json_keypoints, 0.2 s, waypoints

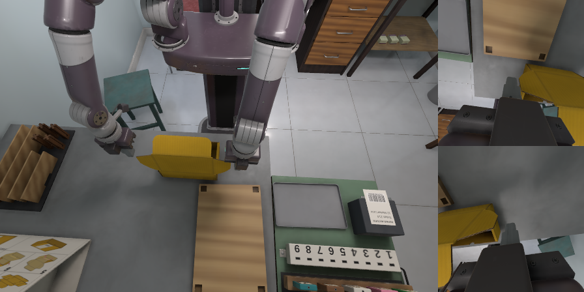R 435 -296 162, -1 5 -100, 1 -100 -5, 0. L 461 68 166, 0 -5 -100, 0 -100 5, 0. Base. Camera 713 34 799, -45 -4 -89, -7 100 -1
{"right": {"points": [436.4, -301.5, 282.2, 435.4, -285.7, 162.8, 435.6, -305.6, 161.8]}, "left": {"points": [460.9, 74.5, 286.1, 461.5, 57.9, 166.9, 461.4, 77.9, 165.8]}, "base": [0.0, 0.0, 0.000]}

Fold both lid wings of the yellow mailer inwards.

{"right": {"points": [457.3, -299.0, 284.9, 457.8, -282.9, 165.6, 457.9, -302.9, 164.6]}, "left": {"points": [460.9, 74.8, 286.1, 461.3, 58.1, 166.8, 461.2, 78.1, 165.7]}, "base": [0.0, -0.1, 0.000]}
